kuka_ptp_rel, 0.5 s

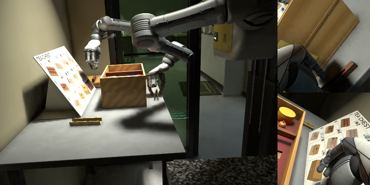R joints 59 55 -47 85 101 -64 -37, 724 -239 153, 3 9 -100, 34 93 9, 19, tips 16 33 134, 26 68 136, 7 68 135, -11 43 71. L joints 85 2 -104 117 48 -104 127, 403 -133 23, 3 26 -96, -99 11 0, 14, tips 15 -29 134, 16 -72 136, 6 -47 80, -11 -43 71. Torso joints 706. Base. Camera 489 986 372, 0 -95 -30, -100 1 -5

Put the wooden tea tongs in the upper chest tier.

R: PTP_REL {A1 -0.03, A2 0.03, A3 0.04, A4 -0.02, A5 0.05, A6 -0.01, A7 -0.06}
L: PTP_REL {A1 -0.13, A2 -0.14, A3 -0.17, A4 -0.18, A5 -0.12, A6 0.06, A7 0.03}
L: GRIP(0.2)
L: SET_thumb({thumb_x 1.1, thumb_y -7.1, thumb_z 0.0})
L: SET_index({index_x 1.6, index_y 9.9, index_z 0.2})
